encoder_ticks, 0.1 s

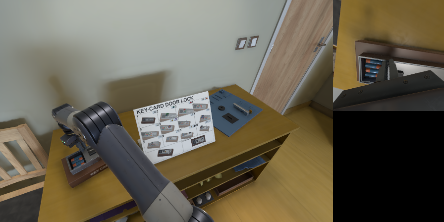R joints -17 63 45 0 72 -13, 652 185 90, 0 0 -100, 51 -86 0, 8. Torso joints 478. Base. Camera 13 107 734, 64 -43 -64, -55 -83 0
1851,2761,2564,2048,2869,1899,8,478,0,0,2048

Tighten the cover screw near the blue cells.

1855,2759,2571,2049,2865,2216,6,478,0,0,2048
